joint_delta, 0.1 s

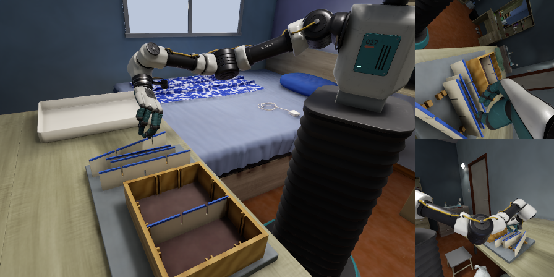R joints 27 59 69 97 -84 -105, 484 -530 143, 47 -2 -88, 17 98 7, 15, tips 14 32 124, 24 62 125, 7 62 126, -10 40 66, -22 39 59. Torso joints 361. Base. Camera 951 7 512, -74 -47 -48, -56 82 5

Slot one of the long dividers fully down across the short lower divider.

R510513412526485385501t500500500r500500500l500500500 B500500500
